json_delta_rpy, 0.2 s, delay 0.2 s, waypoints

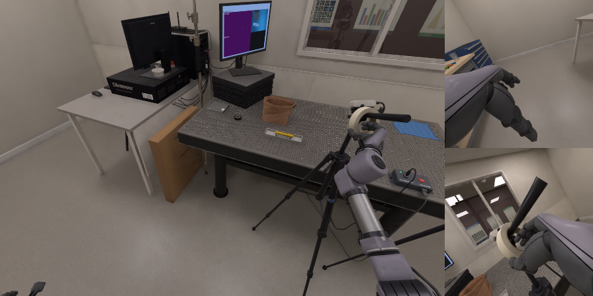R 677 -677 1212, 94 -24 -25, -16 -94 30, 34, tips 15 23 124, 23 71 126, 5 71 125, -11 40 66, -27 38 60. L 551 430 938, 34 -5 -94, -44 -89 -11, 96, tips 15 12 123, 26 -105 124, 5 -106 125, -16 -106 122, -40 -102 103. Base. Camera 242 -26 1615, 74 -23 -63, -30 -95 0

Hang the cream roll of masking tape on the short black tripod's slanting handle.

{"right": {"position": {"x": -40.3, "y": 47.7, "z": 7.9}, "rotation": {"roll": 0.0, "pitch": 0.1, "yaw": 0.1}, "grip": 0.36, "thumb": {"thumb_x": 0.1, "thumb_y": -0.1, "thumb_z": 0.0}, "index": {"index_x": 0.4, "index_y": 1.6, "index_z": 0.0}, "middle": {"middle_x": 0.0, "middle_y": 0.2, "middle_z": 0.1}, "ring": {"ring_x": -0.1, "ring_y": 0.1, "ring_z": -0.1}, "little": {"little_x": -0.3, "little_y": -0.1, "little_z": 0.1}}, "left": {"position": {"x": -0.2, "y": -0.2, "z": -0.2}}, "base": {"forward": 0.0, "left": 0.5, "turn_left": 0.0}}
